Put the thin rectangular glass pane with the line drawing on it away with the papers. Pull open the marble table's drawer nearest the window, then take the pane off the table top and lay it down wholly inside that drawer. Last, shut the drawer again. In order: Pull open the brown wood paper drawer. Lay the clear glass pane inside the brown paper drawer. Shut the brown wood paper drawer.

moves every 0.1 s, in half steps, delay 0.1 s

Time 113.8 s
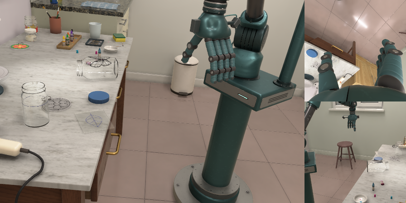C527 R543565436500600500557500418126t500424645i535574647m512574647r488574647l465574647

hold
R497504501497504501500t500503500i500496500m500496500r500496500l500496500
R495512504495508504500t500507500i500493500m500493500r500493500l500493500
R488524507489518505500t500510500i500490500m500490500r500490500l500490500
R485536507485526507500t500510499i500490499m500490499r500490499l500490499
R480542511482532509500t500509499i500490499m500490499r500490499l500490499
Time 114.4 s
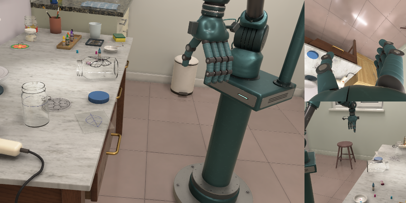C527 R541568437498600495550497414114t500432645i535565647m512565647r488565647l465565647

R480546511479534513500t500508500i500490500m500490500r500490500l500490500
R478548511479534513500t500507499i500490500m500490500r500490500l500490500
R479550510479534513500t500507499i500489500m500489500r500489500l500489500
R479548510478534511500t500507499i500488500m500488500r500488500l500488500
R480548511478536511500t500508500i500488500m500488500r500488500l500488500
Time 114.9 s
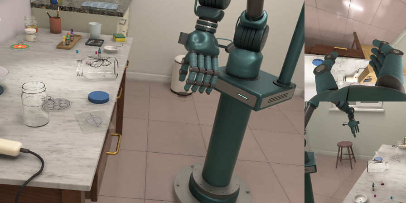C527 R536579439485597481525486404088t500442645i535549646m512549646r488549646l465549646

R478548511479536513500t500509500i500488500m500488500r500488500l500488500
R480548511479534513500t500510500i500488500m500488500r500488500l500488500
R480548511479534513500t500511500i500488500m500488500r500488500l500488500
R480550511478536511500t500511500i500494500m500494500r500494500l500494500
R479550510479536510500t500511500i500495500m500495500r500495500l500495500
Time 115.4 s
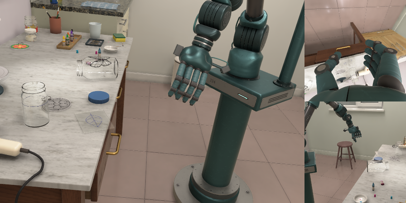C527 R531591441468590471498469405060t500453645i535531647m512531647r488531647l465531647

R479550510480534511500t500511500i500496500m500496500r500496500l500496500
R479548510479534513500t500511500
R479550510479536513500t500512500
R480548508479536513500t500509498i500496499m500496499r500496499l500496499
R480550508479536513500t500501500i500499500m500499500r500499500l500499500
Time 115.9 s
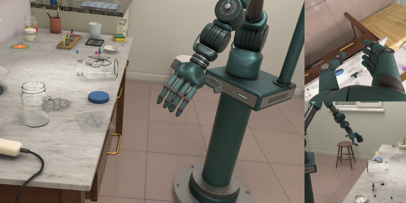C527 R525603444451581468475452416042t500467645i535527647m512527647r488527647l465527647

R480552508479534513500t500502500
R480550508479534513500t500504499i500499500m500499500r500499500l500499500
R480552508479536513500t500515496i500495499m500495499r500495499l500495499
R480550508479536513500t500501500i500501500m500501500r500501500l500501500
R477550509479536513500t500499501
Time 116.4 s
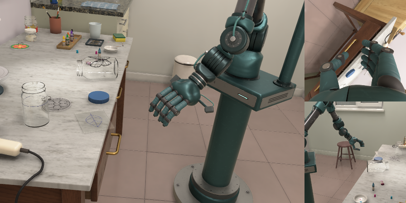C527 R520615446435570472458436436031t500474643i535523646m512523646r488523646l465523646

R478550507478536511500
R478550507478536511500
R480550508479536513500
R476548507479536513500
R474548506479534513500
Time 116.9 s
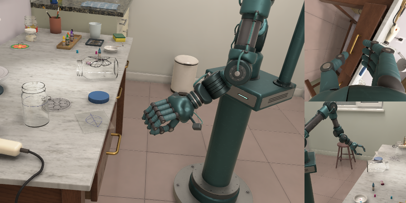C527 R514627448422559482450422463036t500472644i535526646m512526646r488526646l465526646

R467546506480534511500
R458546505482532509500
R447542503483530510500
R438540501483528510500
R441534501486524510500
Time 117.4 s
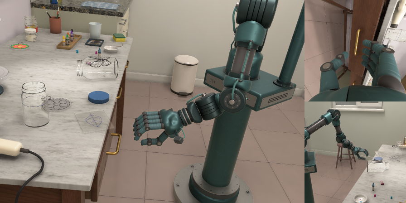C527 R504637449414550496450414490036t500472644i535526646m512526646r488526646l465526646

R451524501488518507500
R468514500493512503500
hold
hold
R501500498
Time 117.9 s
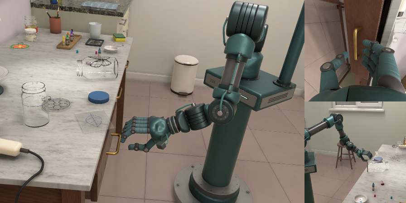C527 R495642450412547503453412502036t500472644i535526646m512526646r488526646l465526646

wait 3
R490506500t500502500i500499500m500499500r500499500l500499500
R478512500t500506500i500495500m500495500r500495500l500495500
R468516500t500509500i500492500m500492500r500492500l500492500
R467516499t500511500i500489500m500489500r500489500l500489500
R466516501
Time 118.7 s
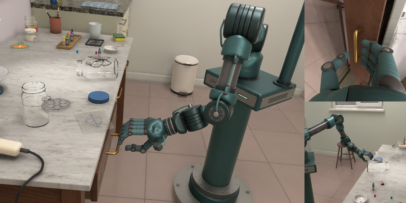C527 R492644449412548503452412501029t500475644i535522646m512522646r488522646l465522646

R468516500t500509497i500497499m500497499r500497499l500497499
R473516501t500501500i500499500m500499500r500499500l500499500
R480516501t500503500i500497500m500497500r500497500l500497500
R488512499t500503501
R496508499t500502500i500499500m500499500r500499500l500499500
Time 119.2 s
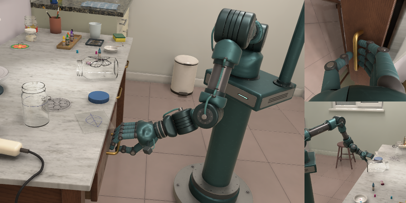C527 R485648449412548503452412501013t500483644i535515646m512515646r488515646l465515646

Rt500515494i500495498m500495498r500495498l500495498
Rt500501500i500499500m500499500r500499500l500499500
Rt500504499i500499500m500499500r500499500l500499500
Rt500509496i500496499m500496499r500496499l500496499
Rt500497502i500502501m500502501r500502501l500502501
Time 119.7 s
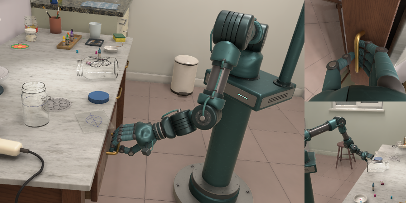C527 R484649449412547503453412501004t500490643i535512646m512512646r488512646l465512646

R506500499t500503499i500499500m500499500r500499500l500499500
R517500500t500493503i500501501m500501501r500501501l500501501
R537500499
R557500498499500494500
R582500498501500488500l500499500
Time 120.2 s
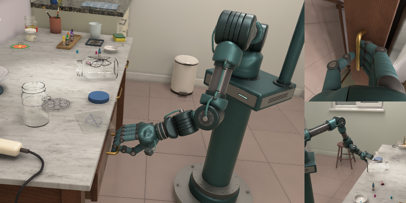C527 R487649449412547503453412501004t500490643i535512647m512512647r488512647l465512647

R602498497500500483500
R616500497500500478500l500498499
R623500497499500477500l500497499
R623500497500500476500r500497499
R623500497500500476500m500497499
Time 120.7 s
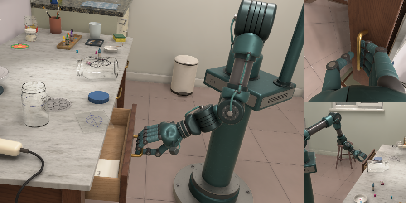C527 R510649449419559502441419502008t500487644i535513647m512513647r488513647l465513647

R616500497500500476500i500497499l500496498
R606502497500502478500m500496499r500496499
R586502498500502483500i500496499
R564504498502500487500l500495499
R539502500501500491500m500496499r500496499l500495499
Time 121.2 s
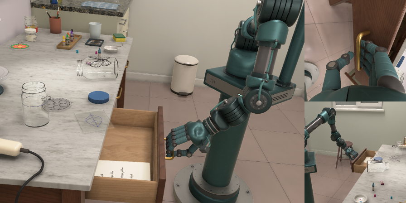C527 R536649448430572502428430502007t500487644i535512647m512512647r488513647l465513647

R520502499i500497499
Rr500496499
Rm500497499
Rr500497498
Rt500498500i500499499m500499498r500499498l500498498
R500500500t500495500i500504499m500504498r500503498l500502498
R497496501t500491500i500509499m500509499r500508499l500507499
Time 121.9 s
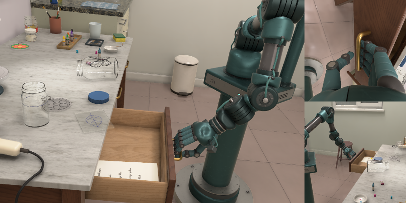C527 R540649448433574502426433502006t500486644i535511646m512511646r488511646l465511646

R497492501t500489501i500513500m500513500r500513500l500512500
R497490501t500487500i500513501m500514501r500515501l500515501
R506488499t500487500i500512501m500513501r500513501l500514501
R514482500498500499500t500486500i500512501m500511501r500512501l500512501
R527470499498500492500t500486500i500512501m500511501r500511501l500511501
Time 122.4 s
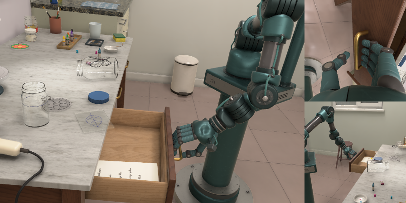C527 R540647448433574502426433502034t500474645i535526646m512526646r488526646l465526646

R529458500500500483500t500486500i500512500m500511500r500511500l500512500
R524434497501498474500t500486500i500512500m500512500r500512500l500512500
R514412497501496467500t500486500i500512500m500512500r500512500l500512500
R492394494502492465500t500486500i500512500m500512500r500512500l500512500
R466392493503488463500t500488500i500510500m500510500r500510500l500510500
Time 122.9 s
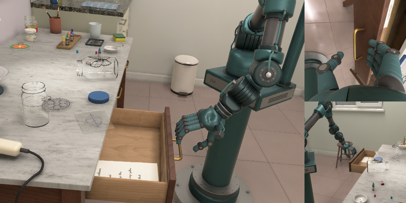C527 R546635448445584501416445501068t500457645i535543647m512543647r488543647l465543647

R430408496504484466500
R402430498504482469500
R385456501504482476500
R378472501504482481500
R377482503502482482500
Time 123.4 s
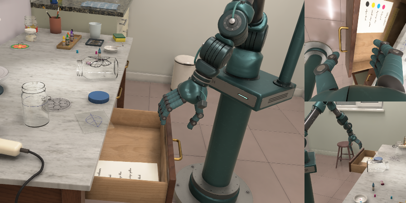C527 R530615447468595499406468488088t500446645i535553647m512553647r488553647l465553647

R375484502502482482500
R377482503504482483500
R377482503504482483500
R377482503504482483500
R377484503502482482500
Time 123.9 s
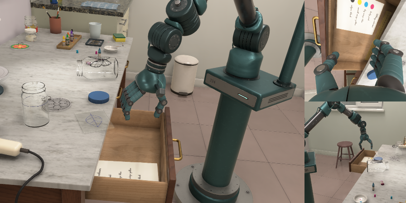C527 R500611447483599498405483473089t500445645i535553647m512553647r488553647l465553647

R382494502503484485500
R388504501502486487500
R402520501502488489500
R417532501500490493500
R437536500501494496500
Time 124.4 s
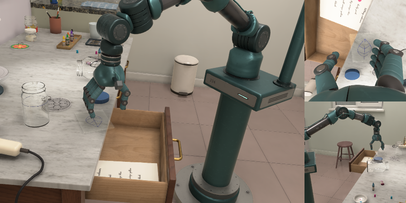C527 R473610448496600500408497460089t500445645i535553647m512553647r488553647l465553647

R454530500499496497500
R476516500
R490506500
hold
hold
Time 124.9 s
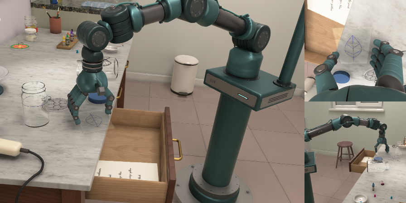C527 R463616448499600499410499457089t500445645i535553647m512553647r488553647l465553647

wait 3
R501502498
R504504501
R507508500
R509508501
R509508501
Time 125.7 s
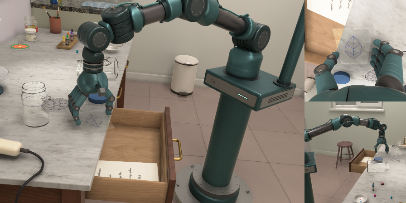C527 R464617448499600499410499457089t500445645i535553647m512553647r488553647l465553647

R508508503499500502500
R504510501
R503512499
R500512500
R502512501
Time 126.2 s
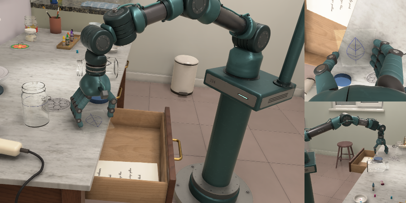C527 R465619448498600499410498457089t500445645i535553647m512553647r488553647l465553647

R502512501
R500500500
Rt500499499i500500499
hold
hold
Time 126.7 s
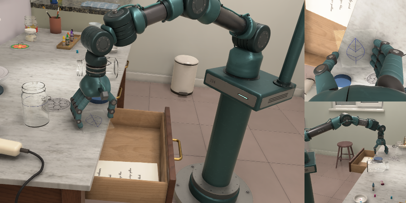C527 R465619448498600499410498457090t500445645i535553647m512553647r488553647l465553647

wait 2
R502502501t500503501i500497501m500498500r500498500l500499500
R502504501t500506501i500494501m500495500r500495500l500496500
Rt500505500i500494500
R500504500t500499500m500495500r500495500l500495500
Ri500495500m500495500r500495500l500495500
Ri500494500m500495500r500495500l500495500
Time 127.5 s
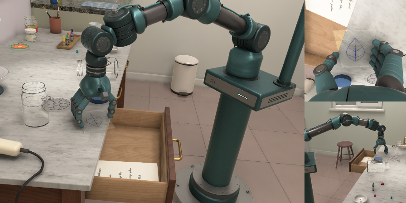C527 R465620448498600499410497457087t500445644i535549646m512550647r488550646l465551647

Rt500501500m500495500r500495500l500495500
Ri500495500m500495500r500495500l500495500
Ri500500501m500495500r500495500l500495500
Rm500495500r500495500l500495500
Ri500501500m500499500r500499500l500495500
Rt500512501i500498500m500498500r500497500l500498500
Rt500526500i500492500m500492500r500492500l500492500
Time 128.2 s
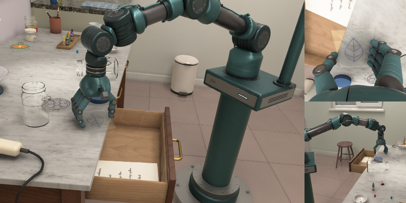C527 R465619448498600499410497457084t500442644i535545647m512545646r488545646l465545646

Rt500540495i500487499m500486499r500486499l500487499
Rt500543493i500485499m500484499r500484499l500484499
R500498500
R502484501
R513466502500504500500
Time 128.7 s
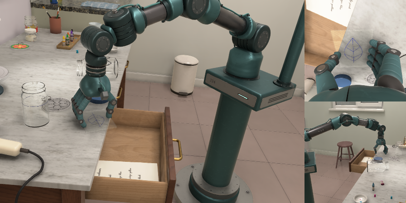C527 R465619448498600499410498457074t500451644i535543647m512543647r488543647l465543647

R531450504500508500500
R555452511500516500500
R578468524501528498500
R590486535501536498500
R595494538501538498500
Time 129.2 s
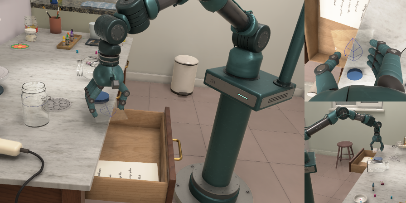C527 R477611452498600499405498470074t500451644i535543647m512543647r488543647l465543647

R592506539501538498500
R591520538501538498500
R577544533501532498500
R555570523500522500500
R531594511501512498500
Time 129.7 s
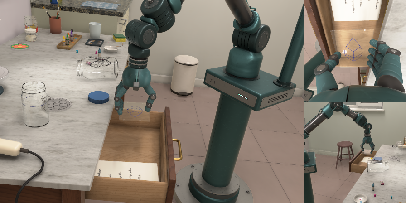C527 R498616460499600500400499499074t500451644i535543647m512543647r488543647l465543647

R512602503
R503602499
R500600500
R500590500
R499578502
